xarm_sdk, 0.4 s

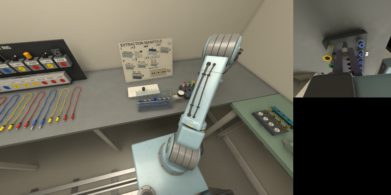R 434 -425 72, 0 0 -100, -100 6 0, 15. Base. Head -15 52. Camera 13 165 608, 60 -16 -79, -26 -97 0
arm.set_servo_cartesian([433.8, -424.6, 72.0, -180.0, 0.1, -93.4])
arm.set_gripper_position(173)
base.move(0.0, 0.0, 0.0)
head.move(-15.0, 51.9)

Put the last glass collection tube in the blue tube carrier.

arm.set_servo_cartesian([433.8, -420.7, 113.1, -179.9, 0.0, -93.5])
arm.set_gripper_position(129)
base.move(0.0, 0.2, 0.0)
